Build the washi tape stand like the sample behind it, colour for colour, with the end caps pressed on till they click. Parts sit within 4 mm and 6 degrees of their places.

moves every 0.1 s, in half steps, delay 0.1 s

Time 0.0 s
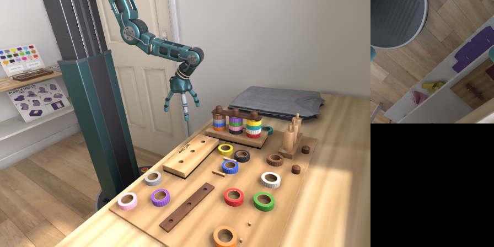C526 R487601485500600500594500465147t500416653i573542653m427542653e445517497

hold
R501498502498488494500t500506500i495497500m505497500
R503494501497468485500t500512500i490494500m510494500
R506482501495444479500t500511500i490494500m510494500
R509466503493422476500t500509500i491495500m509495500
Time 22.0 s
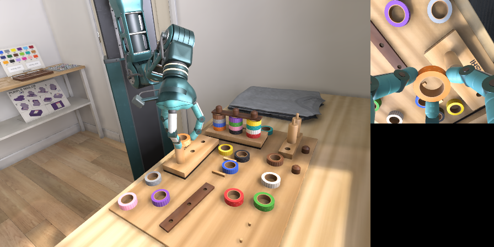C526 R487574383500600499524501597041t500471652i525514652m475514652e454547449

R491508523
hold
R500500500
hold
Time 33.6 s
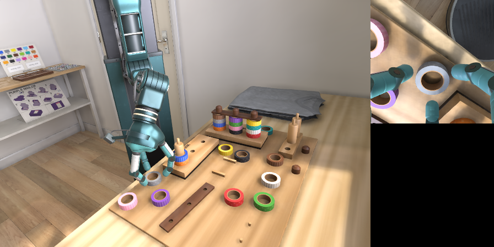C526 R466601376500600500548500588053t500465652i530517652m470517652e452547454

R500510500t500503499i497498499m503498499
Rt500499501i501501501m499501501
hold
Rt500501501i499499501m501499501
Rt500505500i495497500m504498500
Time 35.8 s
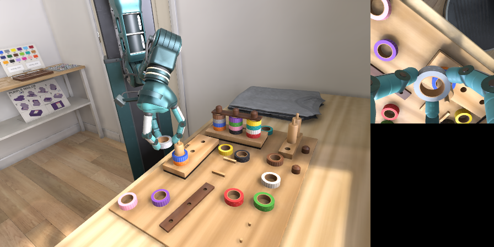C526 R479574384500600499548501588040t500472652i524514652m475514652e455547448

R536508521
R521512513
hold
hold
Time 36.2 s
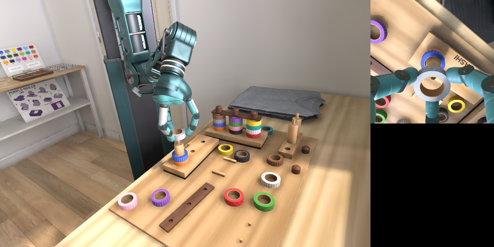C526 R486575388500600500548501588040t500472652i524514652m475514652e455547448

hold
R498516501
R498534501
R498550501
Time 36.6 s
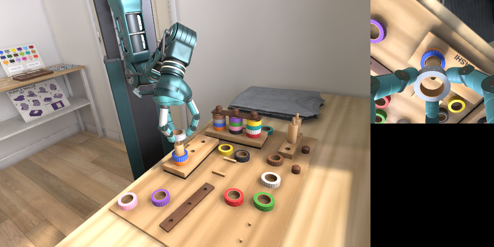C526 R486577388500600500548500588040t500472652i524514652m475514652e454547449

R500556500
R501546502
R501528502t500506498i492495497m508495497
R500514500t500502499i497498499m503498499
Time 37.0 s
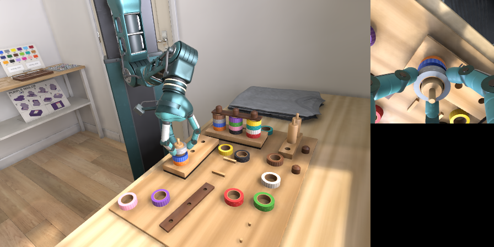C526 R486588388500600500548500588040t500472652i524514652m475514652e452547451

Rt500499500i501500500m499500500
R498500501500502500500t500499500i501501500m499501500
Rt500498500i502501500m498501500
Rt500498500i502501500m498501500
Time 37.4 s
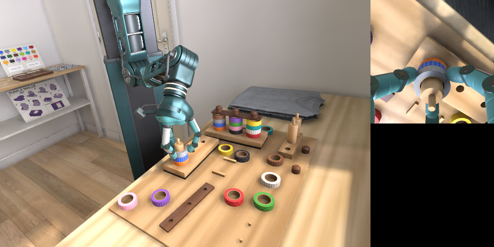C526 R485589388500600500549500587043t500470652i526515652m474515652e451547452

Rt500496500i504502500m496502500
Ri504502500
Rt500497500
hold
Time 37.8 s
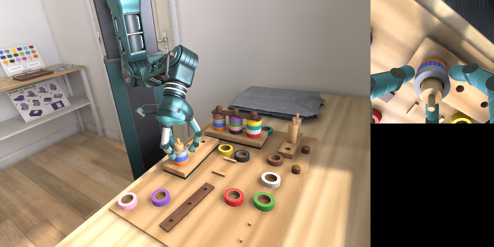C526 R485589388500600500549500587053t500465652i530517653m470517652e451547452

hold
hold
R504478499t500499500i501501500m499501500
R514460500
R540468499500502500500
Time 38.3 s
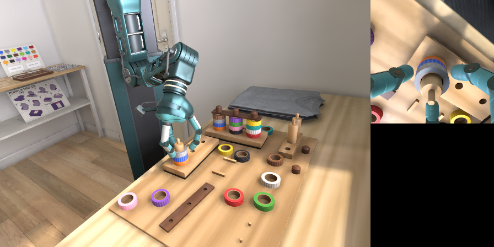C526 R487584388500600500549500587055t500464652i531518653m469518652e453547450

R567486498500506500500
R585504498500508500500
R595518498502508499500
R601522499502508499500
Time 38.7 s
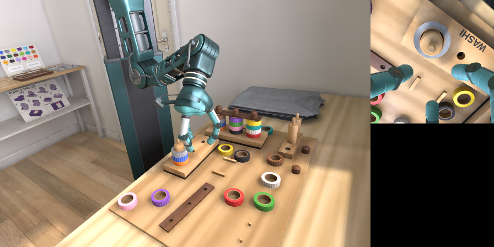C526 R504584388500600500553500585055t500464652i531518653m469518652e463546441

R601520499500508500500
R598522499500510500500
R598522499501510497500
R599522500501508497500
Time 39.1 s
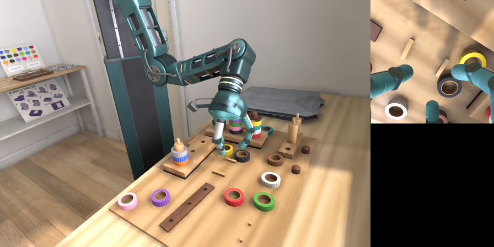C526 R526589387500600500559500580055t500464652i531518653m469518652e480542434

R599522500500508500500
R598520499500508500500
R591520499502508499500
R572518500501506497500
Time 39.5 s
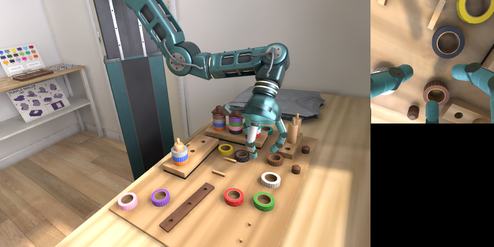C526 R547594387500600500564500577055t500464652i531518653m469518652e499531428

R552512501499504498500
R527506501
hold
hold
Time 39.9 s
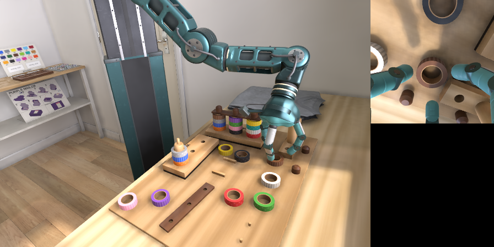C526 R555596387500600500566500576055t500464652i531518653m469518652e506526426

hold
hold
hold
R499516498
R497532499i499500500
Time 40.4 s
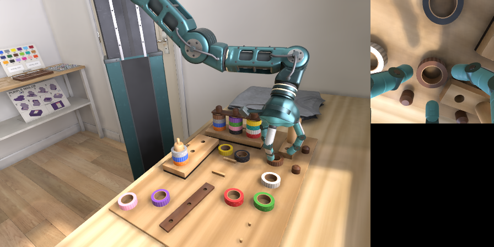C526 R554596387500600500565500576055t500464652i531518653m469518652e506525426

R498530501t500503500i495497499m505497499
R500522500t500501500i499499500m501499500
Rt500503499i496498499m504498499
R500502500t500499500i501501500m499501500
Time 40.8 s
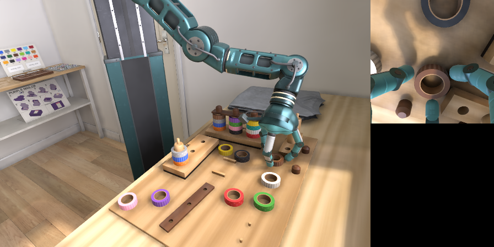C526 R554602387500600500565500576051t500466652i529517652m471517652e508524425

R500500500
Rt500501501i499499501m501499501
Rt500504501i497498501m503498501
Ri496498500
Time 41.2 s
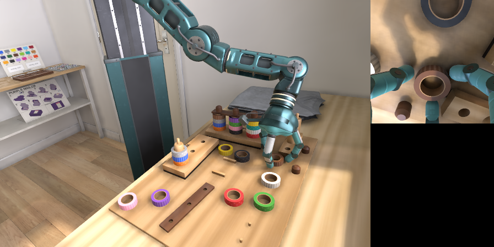C526 R554602387500600500565500576048t500467653i528516653m472516653e508524425

Rt500506500i495497500m505497500
Rt500503499i496498499m503498499
Rt500506498i493496497m507496497
Rt500509496i489494495m511494495
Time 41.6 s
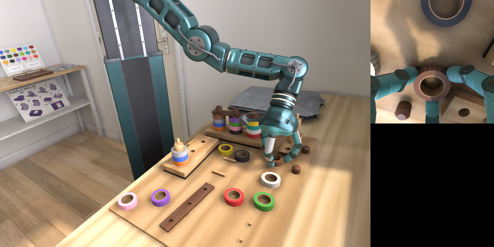C526 R554602387500600500565500576041t500471653i525514652m475514652e508524425

Ri489493496m511494496
Ri489494496
hold
hold
R484486498
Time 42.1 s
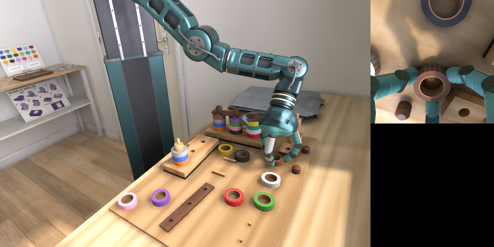C526 R554602387500600500565500576039t500472652i524514652m475514652e508524425

R466470499500498500500
R438464501500496500500
R416462501500492500500
R407464502501492502500
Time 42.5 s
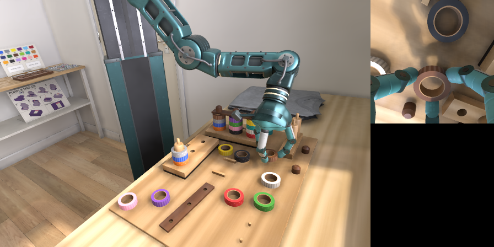C526 R545596387500600500564500577039t500472652i524514652m475514652e493535430

R406464501501492502500
R408464500500492500500
R408464500500492500500
R408464500501492502500
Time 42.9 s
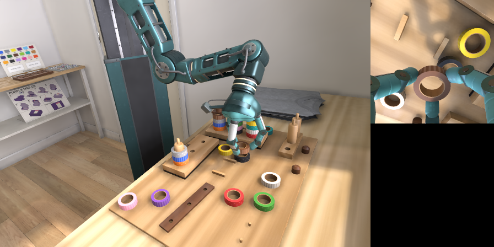C526 R525588387501600500559499581039t500472652i524514652m475514652e476543435

R409462501499492503500
R409462501498492501500
R408464500500492500500
R411466500501492502500
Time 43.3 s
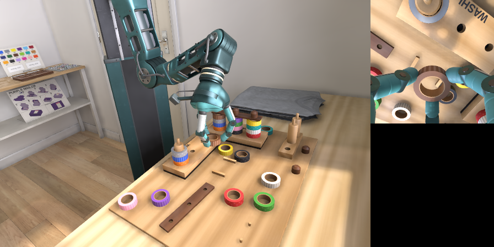C526 R504579388501600500554500584039t500472652i524514652m475514652e463546441

R416472501499492503500
R432484500498494501500
R451496499500496500500
R474502501
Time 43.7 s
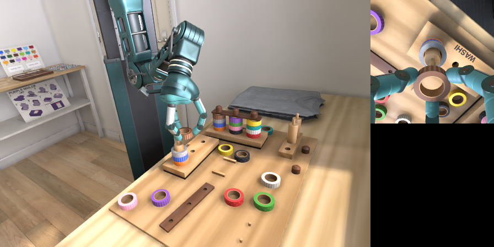C526 R488574388501600500549500587039t500472652i524514652m475514652e456547447

hold
R502500499499500503500
R502500499
hold
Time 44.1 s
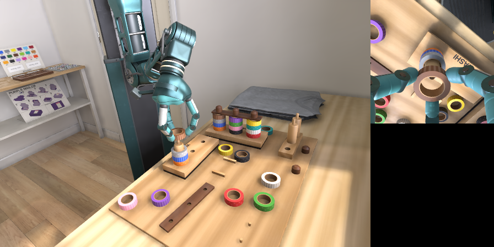C526 R486575388500600500549500587039t500472652i524514652m475514652e455547447

R500504500
R498516501
R498528501
R498534501
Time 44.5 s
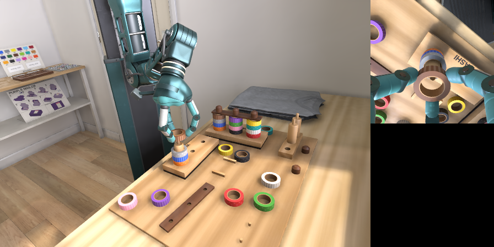C526 R485577388500600500549500587039t500472652i524514652m475514652e454547449

R500532500
R500528500
R500524500t500506498i492495497m508495497
R500514500t500502499i497498499m503498499
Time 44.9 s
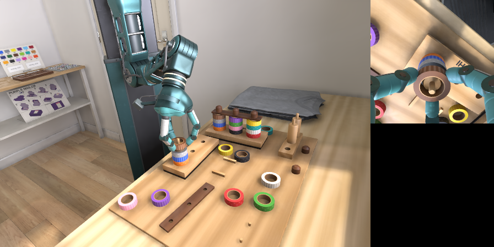C526 R485584388499600500549500587039t500472652i524514652m475514652e452547450

Rt500499500i501500500m499500500
Rt500499500i501501500m499501500
Rt500498500i502501500m498501500
Rt500498500i502501500m498501500
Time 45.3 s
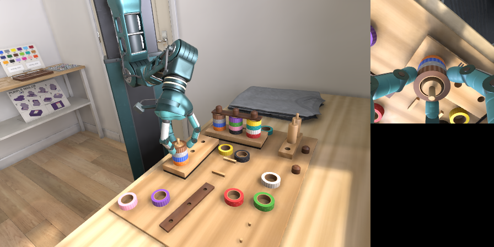C526 R485585388500600500549500587044t500469652i526515652m474515652e452547451

Rt500496500i503502500m497502500
Ri504502500m497502500
hold
Rt500499500
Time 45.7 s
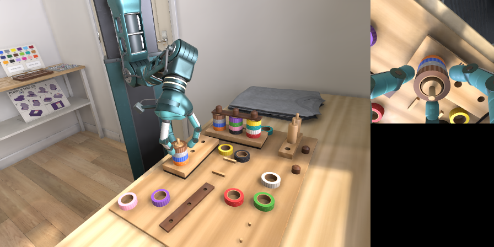C526 R485585388500600500549500587052t500466652i530517652m470517652e452547451

hold
hold
R503476501t500504500i496498500m504498500
R512454504500498500500
R538456510500492500500t500504500i496498500m504498500
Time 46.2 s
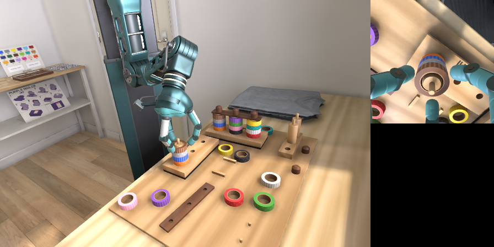C526 R486580388500600500548500588047t500468652i528516652m473516652e454547449

R566470518500484500500t500500501i499499500m501499500
R589482524502480499500t500504499i495497498m505497498
R601492528502478499500t500502500i498499500m501499500
R604494529500478500500t500502499i497498499m502499499
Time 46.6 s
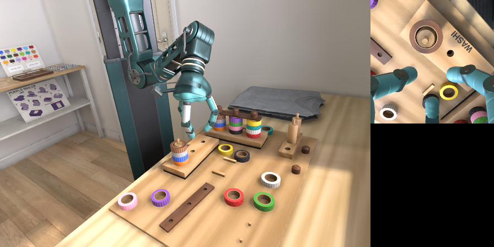C526 R504575393500600500536500593039t500472652i524514651m476514651e462546443

R602494530500476500500t500505499i494497499m506497499
R602494530502476499500t500501500i499500500m501500500
R602496530502476499500t500503499i496498499m504498499
R604496529501476497500t500497501i504502501m496502501
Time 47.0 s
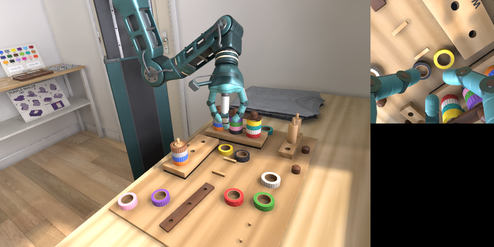C526 R527574400499600500518500598033t500474651i521512651m479512651e475544440

R604494529501478497500
R604494529502478499500
R602496530502476499500
R602500530499476498500
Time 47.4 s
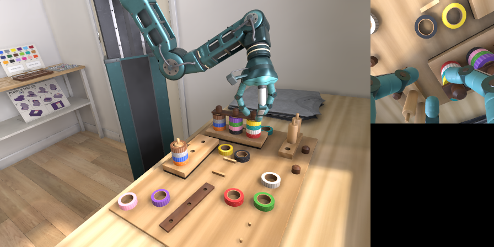C526 R550573406499600500501500600040t500472652i524514652m476514652e490538439

R602504530499478498500
R601508528501478497500
R596512527501478497500
R577514521501482497500
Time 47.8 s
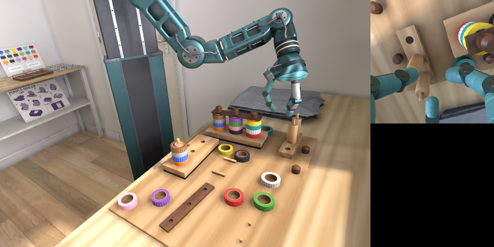C526 R572575412499600500484500599040t500472652i525514652m475514652e505530440

R554512516501488497500
R527508508499494498500
hold
hold
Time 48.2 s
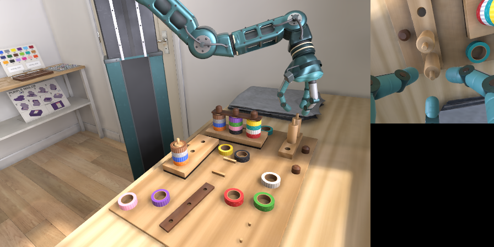C526 R579577414500600500478500598040t500472652i525514652m475514652e510526441

R499498498502500499500
hold
hold
R500530500
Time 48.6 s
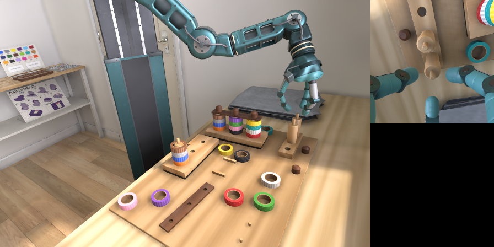C526 R579577414500600500478500598040t500472652i525514652m475514652e510526440

R500558500
R497560499
R500546500t500502500i499499500m501499500
R500532500t500502499i498499499m502499499
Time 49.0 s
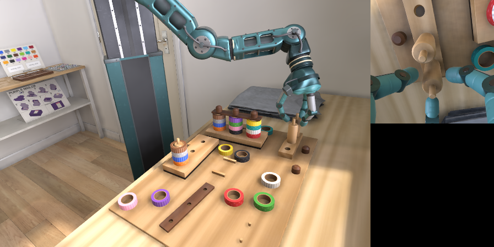C526 R579588414500600500478500598039t500472652i524514652m476514652e510526440

R500522500t500506498i493496498m507496498
R500512500t500501500i500500501m500500501
Rt500503499i496498499m504498499
Rt500498501i502501501m498501501
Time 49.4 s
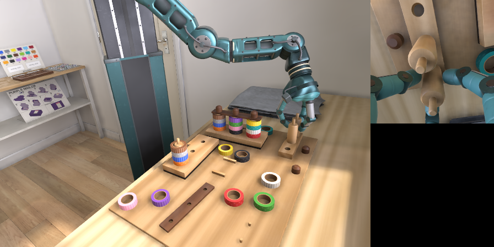C526 R579591414500600500478500598031t500476651i521512651m479512651e510525440

Rt500500501i499500501m500500501
Rt500505501i495497501m504497501
Rt500503500i499499500m501499500
Rt500504499i495497498m505497498
Rt500501500i498499500m501499500
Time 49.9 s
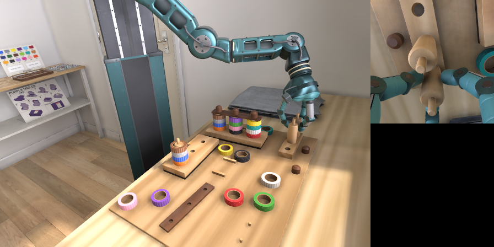C526 R579591414500600500478500598026t500479652i518511652m481511652e510526440

Rt500503501i497498501m503498501
Rt500501500i499499500m501499500
Rt500505497i493496496m507496496
Rt500508495i488493493m511493493
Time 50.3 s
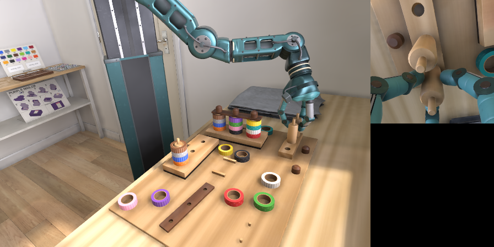C526 R579591414500600500478500598023t500480652i517510652m483510652e510526440

Rt500509496i488493493m512493494
Rm511494495
hold
hold
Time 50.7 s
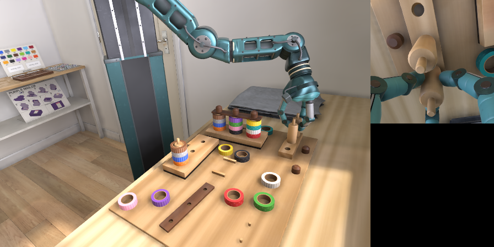C526 R579591414500600500478500598022t500480651i516509651m483510651e510526440

R500480500
R497456499
R492436498
R478428496
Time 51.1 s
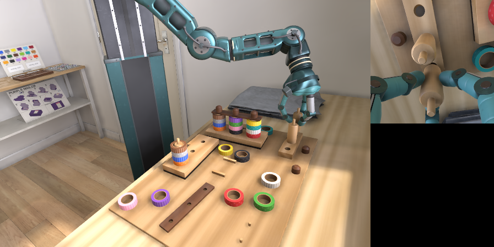C526 R579583414501600500478500598022t500480651i516509651m483510651e509527441

R453434491
R426444487
R408456485499502503500
R399466483
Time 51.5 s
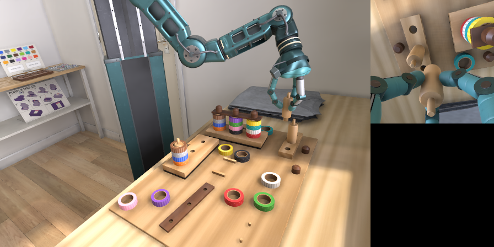C526 R564570412501600500478500598021t500480651i516509651m483510651e499534440

R396476481501502502500
R394488480
R396508481498502501500
R395524484498504501500
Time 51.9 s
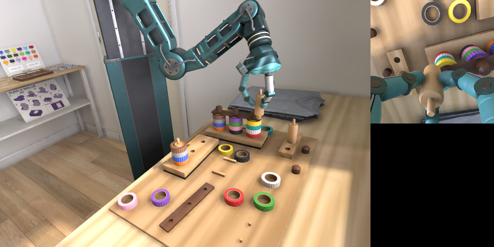C526 R542568408501600500480500598021t500480651i516509651m483510651e482542441

R395528484
R396530481501502502500
R397530480
R398530482
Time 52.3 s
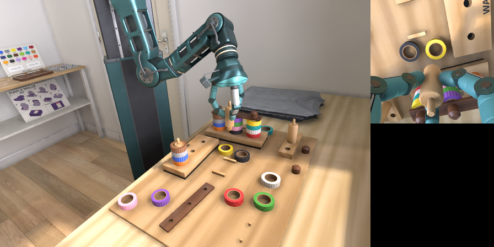C526 R519574404501600500481500598021t500480651i516509651m483510651e461547445

R398528485498502501500
R402528484
R422522488
R444516492500502500500
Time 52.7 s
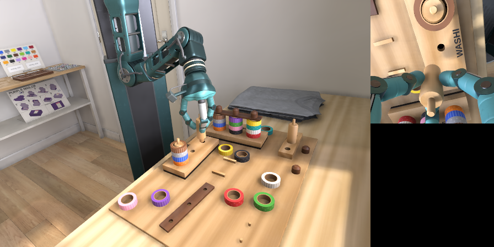C526 R498580401501600500482500598021t500480651i516509651m483510651e445546455

R471508496
hold
R501500497499500503500
hold
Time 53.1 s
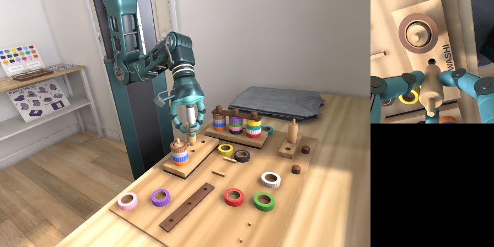C526 R495581400500600500483500599021t500480651i516509651m483510651e443546457

hold
R500510500
R500520500
R500520500
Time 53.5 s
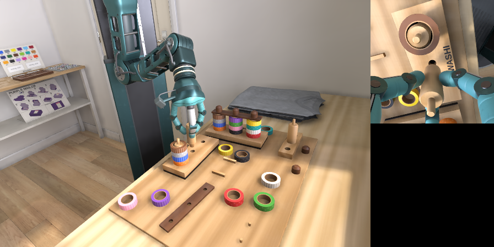C526 R495583400500600500483500599021t500480651i516509651m483510651e443546458

R500514500
hold
R500502500
hold
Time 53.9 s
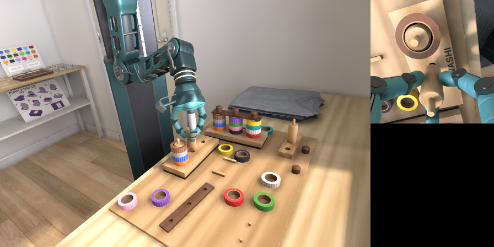C526 R495585400500600500483500599021t500480651i516509651m483510651e443546458

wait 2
R500502500
R500506500
R500508500
R500510500
R500510500
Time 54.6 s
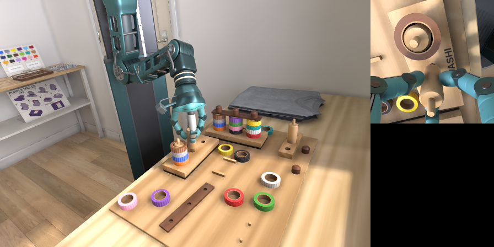C526 R495586400500600500483500599021t500480651i516509651m483510651e442545458

R500510500
R499510498i490493494m510493494
R499510498
R500510500
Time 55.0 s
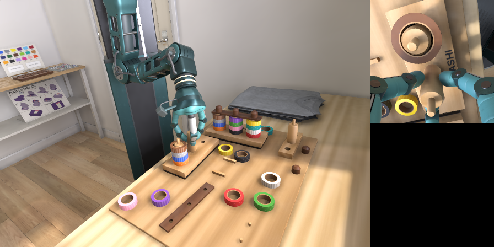C526 R495589400500600500483500599021t500480651i516509651m483510651e442545459

R500508500t500506497i492495496m508495496
R500506500t500502499i497498499m503498499
R500502500t500499500i501500500m499500500
Rt500499500m499501500
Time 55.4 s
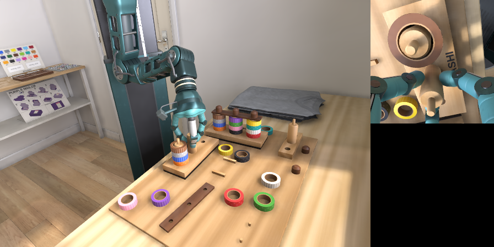C526 R495590400500600500483500599023t500480651i517510651m483510651e442545459

Rt500498500i501501500m499501500
Rt500498500i502501500m498501500
Rt500496500i504502500m497502500
hold
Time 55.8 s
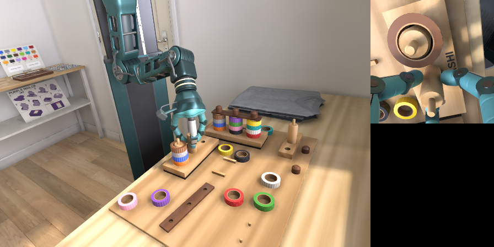C526 R495590400500600500483500599028t500477652i519511652m481511651e442545459

Rt500497500i503502500m497502500
Rt500498501i502501501m498501501
Rt500498501i502501501m498501501
Rm498501501
Ri501501500
hold
